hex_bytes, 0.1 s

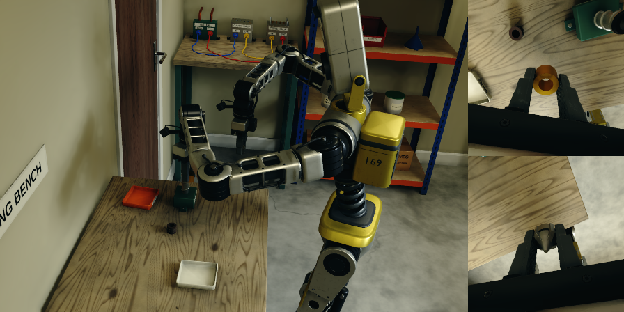R 72 872 1607, 0 100 0, 30 0 95, 25. L -90 894 1457, 0 100 0, 55 0 84, 29. Base. Camera 1927, 3 49 87, 100 -6 0

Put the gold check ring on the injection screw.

800800800800800800FFF8C38D47AE8017F67FED3B800800800
